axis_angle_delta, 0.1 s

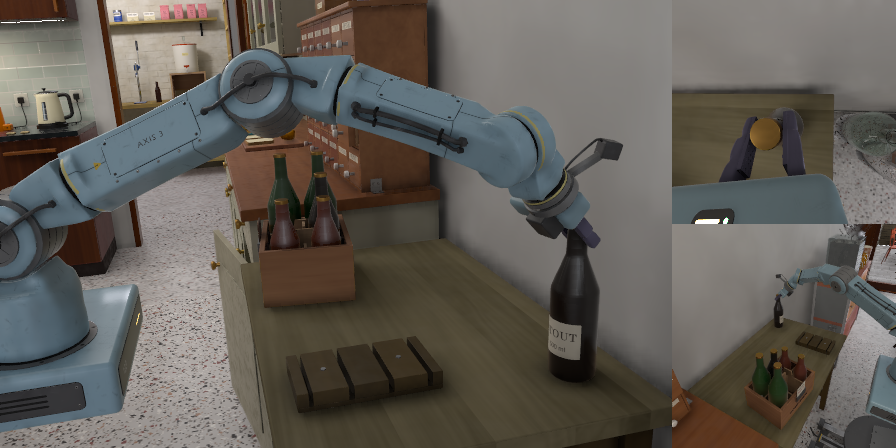R 831 -207 211, 68 14 -72, 20 -98 0, 27. Base. Camera 347 -888 467, 19 94 -27, 98 -21 -6

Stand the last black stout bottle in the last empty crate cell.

position: 0.0 0.0 1.2; rotation: -0.35 -0.92 0.17 0.1; gripper: 0.1
